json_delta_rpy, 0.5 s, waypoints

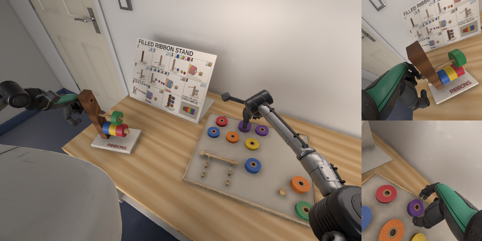R 722 -299 51, 1 0 -100, 97 -26 1, 57, tips 15 11 124, 24 83 125, 7 83 125, -10 40 66, -21 39 59. L 560 318 137, -1 -18 -98, -100 5 0, 19, tips 17 -23 106, 17 -70 107, 7 -44 74, -10 -40 66, -21 -39 59. Base. Camera 178 -152 601, 67 17 -72, 20 -98 -4

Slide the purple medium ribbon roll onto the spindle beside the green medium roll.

{"right": {"position": {"x": -0.7, "y": 0.7, "z": -23.7}, "rotation": {"roll": 0.0, "pitch": -0.1, "yaw": 0.3}, "thumb": {"thumb_x": 0.0, "thumb_y": 0.1, "thumb_z": 0.0}, "index": {"index_x": 0.0, "index_y": -0.6, "index_z": 0.0}, "middle": {"middle_x": 0.0, "middle_y": 0.5, "middle_z": 0.0}, "ring": {"ring_x": 0.0, "ring_y": 0.0, "ring_z": 0.2}, "little": {"little_x": 0.3, "little_y": 0.0, "little_z": -0.3}}, "left": {"position": {"x": 0.0, "y": -0.2, "z": 0.2}, "thumb": {"thumb_x": 0.1, "thumb_y": 0.7, "thumb_z": -0.3}, "index": {"index_x": 0.0, "index_y": 0.0, "index_z": 1.0}, "middle": {"middle_x": 0.0, "middle_y": 0.0, "middle_z": -0.3}, "ring": {"ring_x": -0.1, "ring_y": -0.2, "ring_z": -0.5}, "little": {"little_x": 0.3, "little_y": 0.1, "little_z": 0.0}}}
